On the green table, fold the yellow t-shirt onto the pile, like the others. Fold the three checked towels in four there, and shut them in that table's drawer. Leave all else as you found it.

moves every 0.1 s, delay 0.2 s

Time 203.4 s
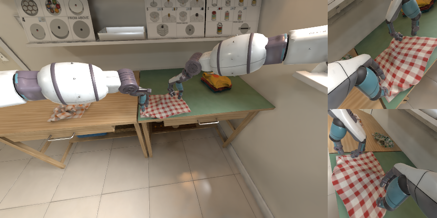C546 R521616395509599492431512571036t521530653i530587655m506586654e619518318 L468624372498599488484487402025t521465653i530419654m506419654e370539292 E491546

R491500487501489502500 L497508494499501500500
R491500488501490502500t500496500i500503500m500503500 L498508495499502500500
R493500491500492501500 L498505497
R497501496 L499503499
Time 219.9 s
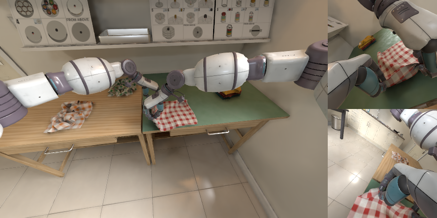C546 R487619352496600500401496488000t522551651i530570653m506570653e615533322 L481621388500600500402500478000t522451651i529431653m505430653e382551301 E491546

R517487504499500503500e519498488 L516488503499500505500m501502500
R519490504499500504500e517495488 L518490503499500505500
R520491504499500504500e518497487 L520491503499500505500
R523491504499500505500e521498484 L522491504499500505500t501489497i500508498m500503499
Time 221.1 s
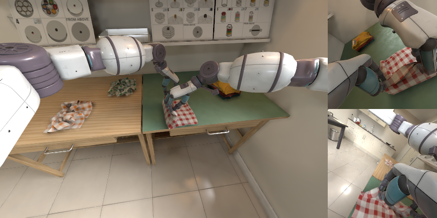C546 R515608357475597497404475489000t522551651i530570653m506570653e640534303 L507610392477597495405476479000t522451652i530431654m506432653e411535317 E491546

R524511504499500506500e512511486 L524511503499500507500
R522511503499500505500e509505489 L522511503499500506500
R519512502499500504500e507504492 L519511503499500505500i499510496m500504499
R517513503499500504500 L516512503500500505500t500486495
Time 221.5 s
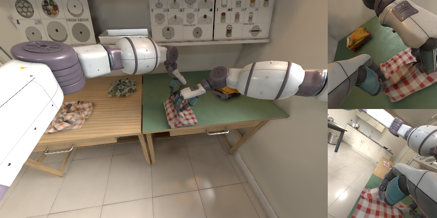C546 R524612358468595496406468489000t522551651i530570653m506570653e647540296 L516614393469595493408468479000t523451652i530431654m506432653e426536321 E491546

R515511503499500504500 L513510503500500504500
R513511502499500504500e504505494 L513509503500500504500i499511496
R512513501500500503500e502501497 L512513502500501504500
R511514502500500503500e501502499 L511513502500501503500e519512501
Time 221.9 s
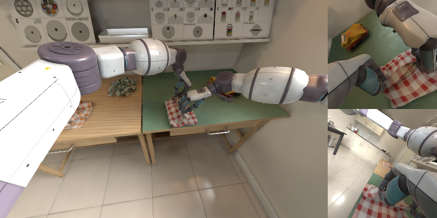C546 R532617359461592495409461490000t522551651i530570653m506570653e649542292 L523618395462592491410461480000t522451653i530431654m506432654e438537323 E491546

R510515502499500503500 L509515501499500503500e515521500
R508514502499500503500 L508513502e513520500
R508515501500500502500 L507514501500500502500e513520500
R507514500500500502500e500504500 L507513502500500503500e515520498
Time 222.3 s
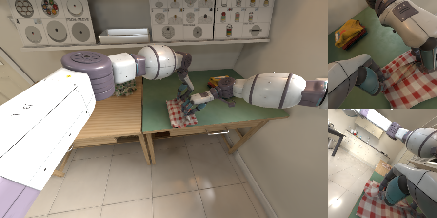C546 R537623360457590494411456490000t522551651i530570653m506570653e650545291 L528624395457590490412456481000t522451653i529431654m506432654e447542323 E491546

R506513500500500502500e498500502 L507513500e514520499
R504508501e498499502 L504508501e507512499
Re500499500
hold
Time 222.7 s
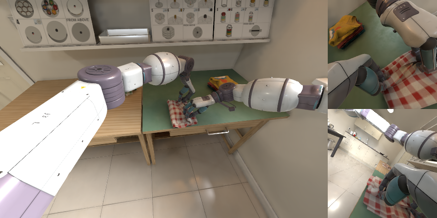C546 R540629361454589494412454490000t522551651i530570653m506570653e650547291 L530630396455589490413454481000t522451653i529431654m506433654e453551323 E491546

hold
L500500500500500501500
L500501500t501486495i500511496
R500500500 L500500500500500499500t501490497i500508497m500502499
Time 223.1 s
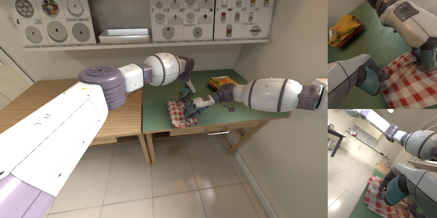C546 R540629361454589494412454490000t522551651i530570653m506570653e650547292 L531630396455589490414454481000t522451653i529431654m506433654e453552323 E491546

R499499500500500499500 Lt500498499i500502499m500499500
R499498500500500498500t501505499i499495499m500499500 L499499499500500498500t499506501i500496500m500494501
R499498500500500498500t500497501i499500500m500502500 L500498499t499504501i500498500m500497501
R500498500t499489502i500506501m500506501 L499498500501500498500t499508501i500494501m500494501
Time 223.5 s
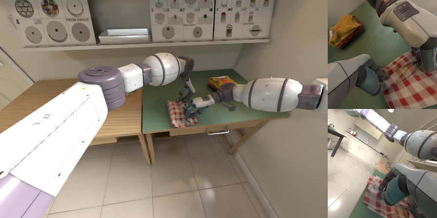C546 R540629361455589494412454490000t522551651i530570653m506570653e650546292 L531630396455589490413454481000t522452653i529431654m505432654e453552322 E491546

R500498500500500498500t500491502i500504501m500504501 L500498500t500503500i500498500m500498500
R500498500t500490502i500507501m500506501 L499499499500500499500t500505500i500496500m500495500
R499498500501500498500t500496501i500502500m500502500 L500498499500500498500t500500499i501500500m501500500
R500499500t500495500i500505500m500505500 Lt500503500i500497500m500497500
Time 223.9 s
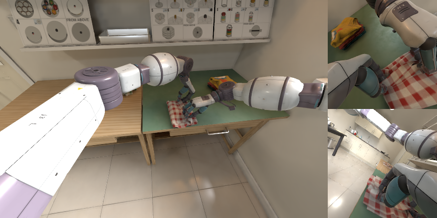C546 R540628360457590494410457490012t521542653i530574655m506574654e650545292 L531629396457590491412456481011t521458653i529426655m505426655e450553322 E491546

R500498501500501499500t500494500i500506500m500506500 L500499500500500498500t500506500i500494500m500494500
R500499501500500499500 Lt500507500i500493500m500493500
R500499500
Rt500499500
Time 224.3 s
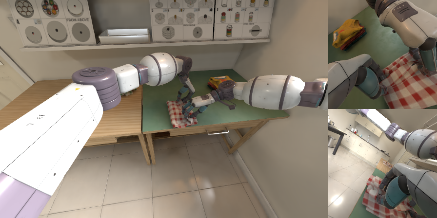C546 R540627361459591495409459490024t521536653i530580655m506580654e650544292 L530629396460591491411459480020t521462653i530422654m506422654e448553322 E491546

hold
R500500500500500499500 L500499500
R497498500500500496500 L498497499501500497500
R494496499501500493500 L496495498502500493500
R492495499501500491500 L493495498502500491500
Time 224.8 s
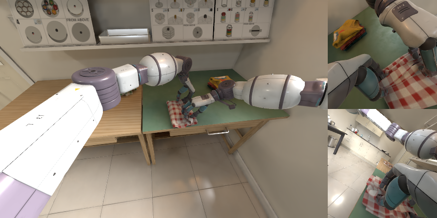C546 R540627361460591495409460489028t521534653i530582655m506582654e650543292 L531629396460591491411459481027t521466653i530418655m506418655e448553322 E491546

R492495500501501491500 L494496497502500490500
R493496500502500490500 L494497497502499490500
R494498500502500489500 L495498497502499489500
R493498500501500488500 L495498497502500488500e470510493
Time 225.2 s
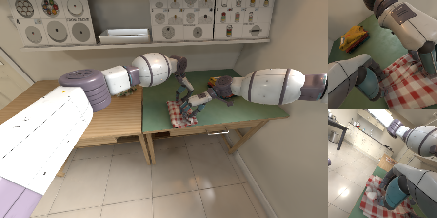C546 R537626360471596496405470490028t521534653i530582655m506582654e648538295 L529627395471595494407470479027t521466653i530418655m506418655e438555322 E491546

R492499500501500487500 L494500497503500487500
R492500500502500486500 L494502496503500486500
R493503500502500484500 L494505496503500485500
R494507501502500484500e468466523 L495507496503500484500
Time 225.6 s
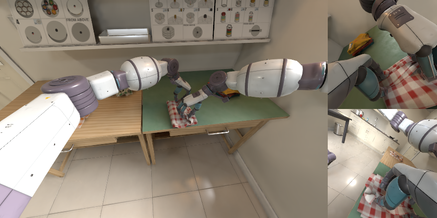C546 R535625360488599498401488489028t521534653i530582655m506582654e642529300 L528626394488599498403488478027t521466653i530418655m506418655e424560319 E491546

R495508501502500485500e468468521 L496509496503500485500
R497505500501500490500 L498507498502500490500
R501501500 L501503499
R506501500 L506501499
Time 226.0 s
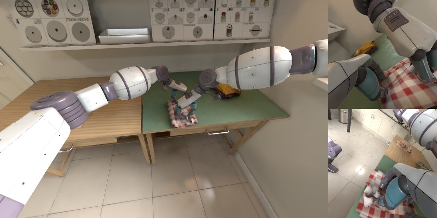C546 R534628361511599501401511490028t521534653i530582655m506582654e631515309 L527629392510599503403510478027t521466653i530418655m506418655e413571312 E491546

R508500501 L508500500
R509500502 L509500501
R510500502 L510500501
R512500502 L511500501
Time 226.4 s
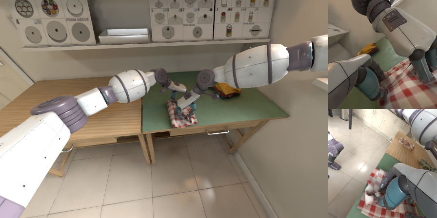C546 R535628361514599501402514490028t521534653i530582655m506582654e630514309 L528629392513599503403514478027t521466653i530418655m506418655e412573312 E491546

R513500502 L512500502e510497504
R514500502 L514500502e511496504
R514500502 L514500502
R514500503 L513501502
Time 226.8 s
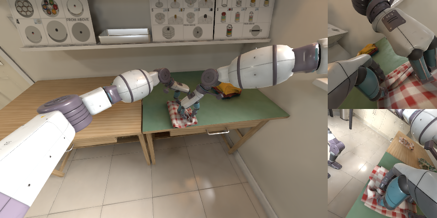C546 R540628362514599501402514489028t521534653i530582655m506582654e633515307 L533630392513599503403514478027t521466653i530418655m506418655e417573313 E491546

R514500503 L513500502
R514500502 L513500502
R514500502 L512500502
R509500501 L508500501
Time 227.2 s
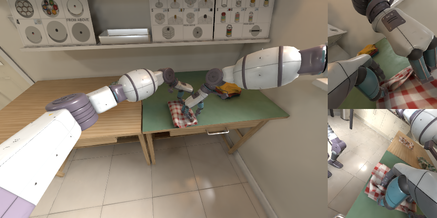C546 R546628363514599501402514489028t521534653i530582655m506582654e637517304 L539630393513599503403514478027t521466653i530418655m506418655e422573315 E491546

L503500500
hold
hold
hold
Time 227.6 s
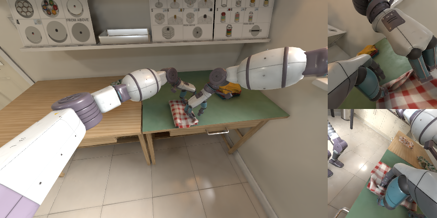C546 R550628363513599501401513489028t521534653i530582655m506582654e639518302 L542630394513599503403513478027t521466653i530418655m506418655e425573316 E491546

hold
R501498500500499500500 L501498500
R501495500501499499500 L501495500
R502494501 L502494501
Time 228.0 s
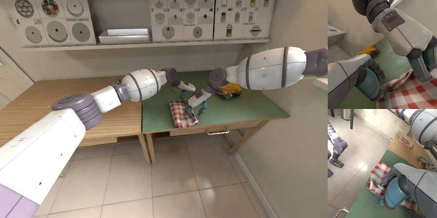C546 R550628363514599501402514489028t521534653i530582655m506582654e639517302 L542630394513599503403514478027t521466653i530418655m506418655e425573315 E491546

R503496501 L504495501
R505497501 L506497501
R506497501 L507497501500501500500
R507497501 L508497501
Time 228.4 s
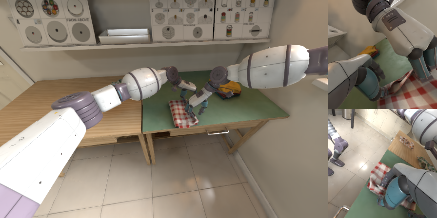C546 R551626364515599502402515489028t521534653i530582655m506582654e639516301 L544628394513599503403514478027t521466653i530418655m506418655e426572316 E491546

R508498501 L509498501e508496503
R508499501 L510499501e507496502
R509500502 L510500501e508498502
R509500502 L510501501
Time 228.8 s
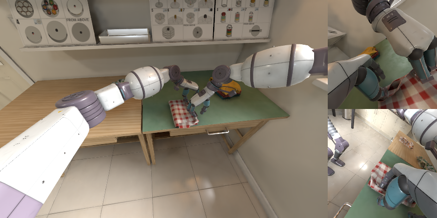C546 R554625364514599502402515489028t521534653i530582655m506582654e641517299 L547627394513599503403514479027t521466653i530418655m506418655e429571317 E491546

R509500502 L510501502
R509500502 L509500502
R508500501 L509500501
R507501501 L509500501
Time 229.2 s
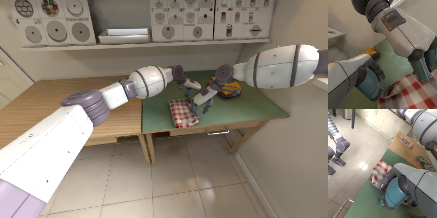C546 R558625364514599502402515489028t521534653i530582655m506582654e643517297 L551627395513599503403514479027t521466653i530418655m506418655e433571318 E491546

R507500501 L508500501
R507500501 L506500502
R506500501 L506500501
R505500501 L506500501
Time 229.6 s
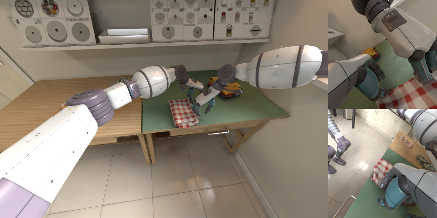C546 R561625365514599502402515489028t521534653i530582655m506582654e644518296 L555627395513599503403514479027t521466653i530418655m506418655e437571318 E491546

R504500501 L506500501
R503500501
hold
hold
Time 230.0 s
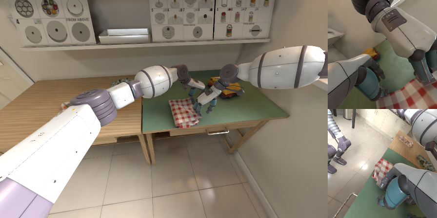C546 R564625365514599502402515489028t521534653i530582655m506582654e645518295 L558627396513599503403514479027t521466653i530418655m506418655e440571318 E491546

hold
hold
R504490499499501501500t500498500i500501500m500501500 L498488500t500502500i500498500m500498500
R507480498499502503500 L495477500e491486502
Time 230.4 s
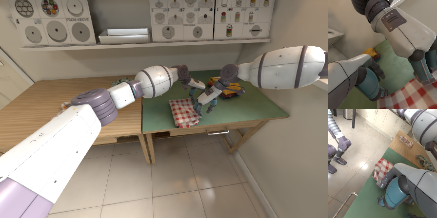C546 R564625365514599502402515489028t521534653i530582655m506582654e646519295 L558627396513599503403514479027t521466653i530418655m506418655e440571318 E491546

R508475498500503504500t500497500i500503500m500503500 L491471500500499499500t500503500i500497500m500497500e487483503
R509477497500503503500t500499500i500501500m500501500 L490474499i500499500m500499500
R509481497499503503500t500497500i500503500m500503500 L487478501t500503500i500498500m500498500
R508485497499504503500t500499500i500501500m500501500 L485482502t500502500
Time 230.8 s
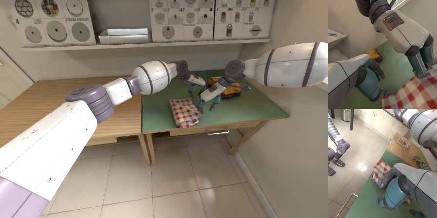C546 R566618365511599501401511491031t521532653i530583655m506583654e649518290 L556619396514599504403514478031t521468653i530416655m506416655e436566319 E491546

R508486497499506504500t500497500i500503500m500503500 L481484502499499500500t500502500i500498500m500498500
R509486496500507504500t500499500i500501500m500501500 L476484501
R510487495500507504500t500497500i500503500m500503500 L471484501500499500500t500502501i500498500m500498500e475491497
R509488493500507504500t500499500i500501500m500501500 L468485502500499500500e474490496
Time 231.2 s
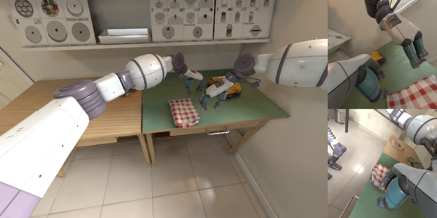C546 R570611363506600500400506498035t521530653i530586655m506586655e654519283 L549610396514599503404515477035t521470653i530414655m506414655e430562319 E491546

R508488493500508504500t500497500i500502500m500502500 L463487503500498500500t501502500i500498500m500498500e471493494
R508490494500509503500t500499500 L460488502499498500500i500499500m500499500e469495492
R507492493500509503500t501497500i500502500m500502500 L458490502499498500500i500499500m500499500e469496491
R507493493500509503500t501499500i500501500m500501500 L457491503500498500500e470497490
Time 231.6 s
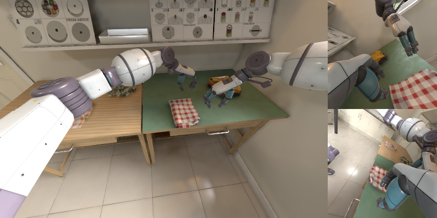C546 R573605361500600500400500509039t521528653i530588655m506588655e660522273 L535604397514599504404515475039t521472654i530412655m506412655e418559317 E491546

R506494493501508503500t500498500i500501500m500501500 L457494503500498500500e471498489
R505496494501508502500t500499500m500501500 L458496503499498500500t500501500i500499500m500499500
R504497494500508502500 L460497502499498500500
R503498494500508502500 L461498502499498500500
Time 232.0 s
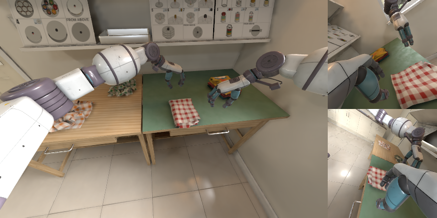C546 R576602358495600501403495522043t521527653i530590655m506590655e665526264 L516600399514599505405515472041t522473653i530411655m506411655e404558313 E491546

R502499494501507502500 L463499503500498501500e478498489
R501499495501506501500 L467499502500498501500e481495491
R501500497500504500500 L480499501
hold
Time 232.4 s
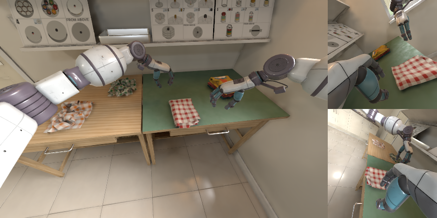C546 R577601355492600502406492532044t521526653i530590655m506590655e668530256 L501599399514599505406515470042t521473653i530411655m506411655e394558307 E491546

hold
hold
B499500500
B491498500
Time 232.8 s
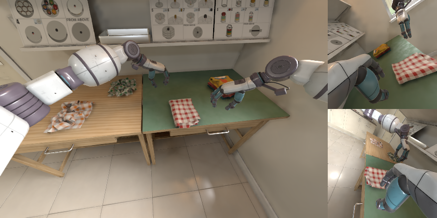C546 R577601354492600503407492536044t521526653i530590655m506590655e669532255 L494599400514599505406514468042t521473653i530411655m506411655e391558306 E491546

R500499499 B477496501
B462493501
R502496495501500501500 B451491501
B448490501
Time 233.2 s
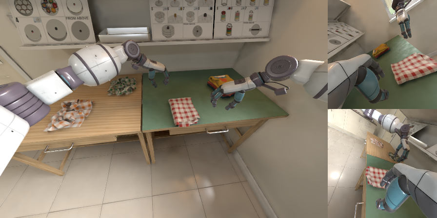C546 R578601354492600502407492536044t521526653i530590655m506590655e670531253 L494599399514599504406514468042t521473653i530411655m506410655e391557304 E491546

B452491501
R499502502 B462493500
B478496500
hold
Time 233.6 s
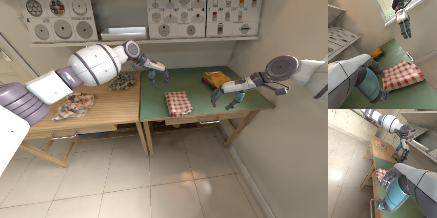C546 R577600355491600503407491536044t521526653i530590655m506590655e669532256 L494598400513599505406514468042t521473653i530411655m506410655e390558307 E491546

hold
hold
hold
hold
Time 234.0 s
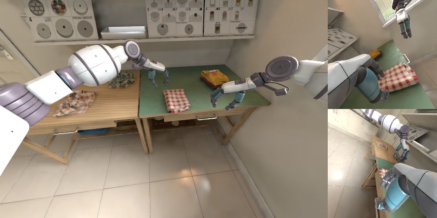C546 R577601354492600503407491536044t521526653i530590655m506590655e669532255 L494598400513599505406514468042t521473653i530411655m506410655e391557306 E491546

hold
hold
hold
hold
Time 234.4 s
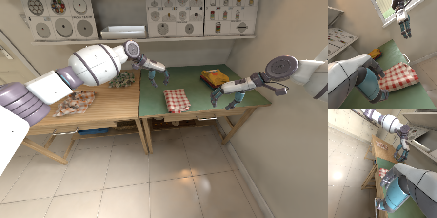C546 R577601354492600503407491536044t521526653i530590655m506590655e669532255 L494598400513599505406514468042t521473653i530411655m506410655e391558306 E491546

hold
hold
R500501500
R500503502501502501500
